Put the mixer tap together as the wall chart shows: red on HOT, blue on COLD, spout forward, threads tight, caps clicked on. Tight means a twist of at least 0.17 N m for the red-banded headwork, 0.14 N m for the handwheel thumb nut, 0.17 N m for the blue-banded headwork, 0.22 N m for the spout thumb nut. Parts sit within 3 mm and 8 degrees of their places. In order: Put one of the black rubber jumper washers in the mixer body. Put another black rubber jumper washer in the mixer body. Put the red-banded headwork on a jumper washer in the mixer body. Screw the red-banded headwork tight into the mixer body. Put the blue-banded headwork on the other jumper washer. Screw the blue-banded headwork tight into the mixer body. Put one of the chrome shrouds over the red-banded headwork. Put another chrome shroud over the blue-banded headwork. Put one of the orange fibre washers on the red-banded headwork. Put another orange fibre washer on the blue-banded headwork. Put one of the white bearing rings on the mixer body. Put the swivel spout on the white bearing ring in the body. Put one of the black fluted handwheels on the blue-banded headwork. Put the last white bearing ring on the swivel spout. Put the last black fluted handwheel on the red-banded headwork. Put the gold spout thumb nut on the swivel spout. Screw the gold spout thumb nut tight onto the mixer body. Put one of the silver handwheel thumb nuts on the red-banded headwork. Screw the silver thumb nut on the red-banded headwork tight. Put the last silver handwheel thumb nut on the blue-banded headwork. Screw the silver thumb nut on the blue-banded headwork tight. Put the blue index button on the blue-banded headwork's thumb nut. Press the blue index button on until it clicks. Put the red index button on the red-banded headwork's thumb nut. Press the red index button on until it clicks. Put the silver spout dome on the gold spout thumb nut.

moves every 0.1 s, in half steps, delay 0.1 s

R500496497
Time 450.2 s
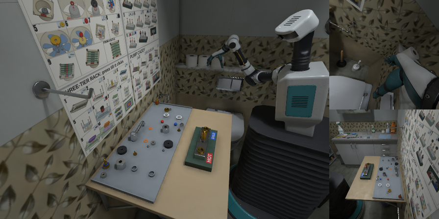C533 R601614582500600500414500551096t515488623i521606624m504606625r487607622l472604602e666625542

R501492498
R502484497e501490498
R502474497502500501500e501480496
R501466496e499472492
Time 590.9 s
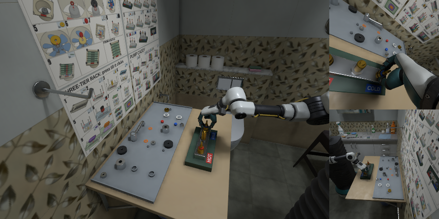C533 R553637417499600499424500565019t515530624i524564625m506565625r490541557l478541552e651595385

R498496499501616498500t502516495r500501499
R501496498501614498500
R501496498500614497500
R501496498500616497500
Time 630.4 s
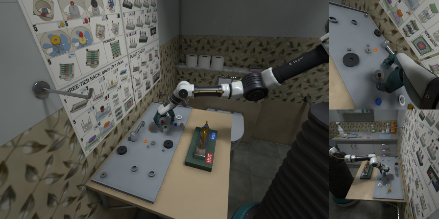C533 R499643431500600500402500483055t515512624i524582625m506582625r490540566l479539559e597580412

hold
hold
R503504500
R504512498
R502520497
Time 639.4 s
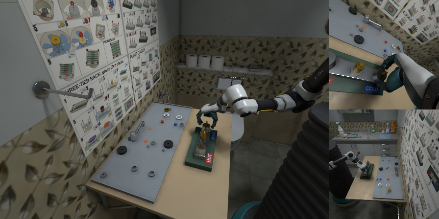C533 R552633417500600500418500557047t515516624i524578625m506578625r490541564l478540556e651599414

R498470499l500500502
R500484497
Rr500499501
hold
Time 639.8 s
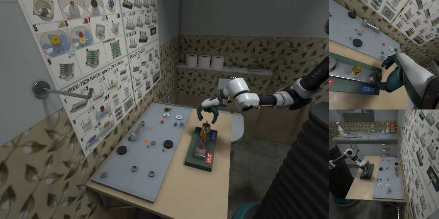C533 R552627417500600500418500557047t515516624i524577625m506578625r490541565l478540559e650598417

hold
Rt500499500i499502500m500499500
Rt500494501i498509501m499490497
Rt500484501i495518501m499474480
Rt500477499i493523499m499468461
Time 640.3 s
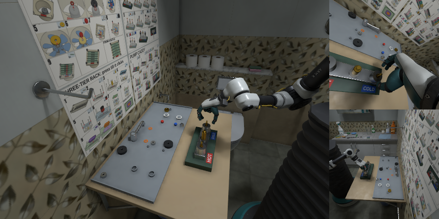C533 R552627417500600500418500557050t515512625i523583626m506572624r490540566l478540559e650598417

Rt501478498i494517498m500477456
Ri498511498
Ri498504499m501499488
Rm501500495
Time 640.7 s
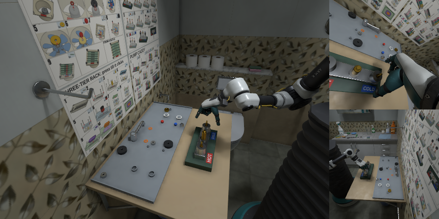C533 R552627417500600500418500557070t515489623i517604625m505544579r490540566l478540559e650598417

hold
Ri499501500
B501497503
B505487515
R497498500 B512473531
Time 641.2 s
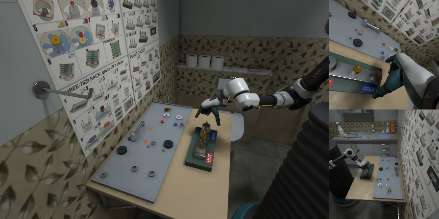C533 R552627417500600500418500557072t516487623i515605624m506544574r490540566l478540559e649598417

B518461546
B522453555
B523451558
B522454555
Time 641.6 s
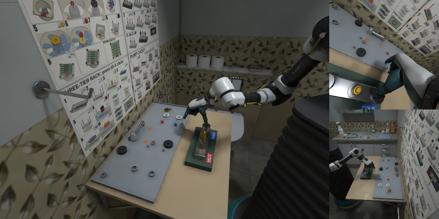C533 R533627417500600500411500546071t516487623i515604624m506544574r490540566l478540559e629597429

B517463544
B511475529
B505490513
hold
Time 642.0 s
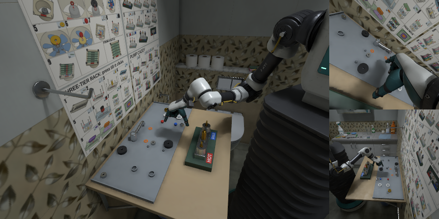C533 R512628414501600500406500534071t516487623i515604624m506544574r490540566l478540559e607598438

hold
hold
hold
hold
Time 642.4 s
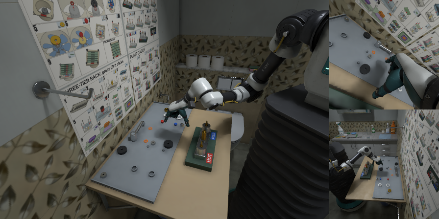C533 R513626412500600501406499533071t516487623i515604624m506544574r490540566l478540559e606598438

hold
hold
hold
hold
